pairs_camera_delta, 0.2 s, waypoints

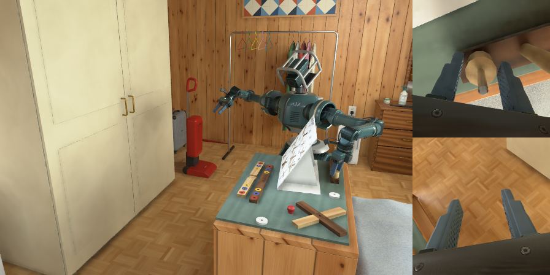R 77 -181 2209, -63 72 -29, -62 -24 75, 47. L 626 166 1540, -13 88 45, 77 -20 61, 42. Base. Camera 1544, -1 -95 -31

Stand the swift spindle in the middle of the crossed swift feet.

R: position x=+1 y=+0 z=+0 | L: position x=+0 y=+6 z=+2 rotation rx=-0.1 ry=+0.0 rz=+0.0 | base forward=+0 left=+0 turn_left=+0.0
